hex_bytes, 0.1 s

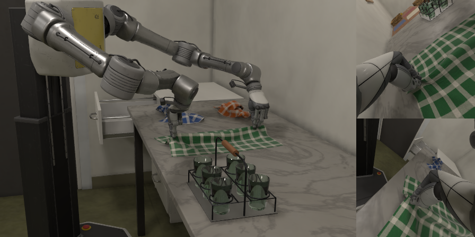R -20 470 1488, -1 100 2, -27 -2 96, 0, tips 17 41 135, 21 54 135, 9 55 135, -11 47 60. L 327 469 1603, 0 100 0, -28 0 96, 0, tips 17 -41 134, 24 -54 135, 7 -48 134, -11 -46 60. Base. Camera 1319, 0 26 96, 100 0 0

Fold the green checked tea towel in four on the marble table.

8057FF799800800800FFF8008008008008008008008008008008008007FB7F1796800800800FFF800800800800800800800800800800800800800800800
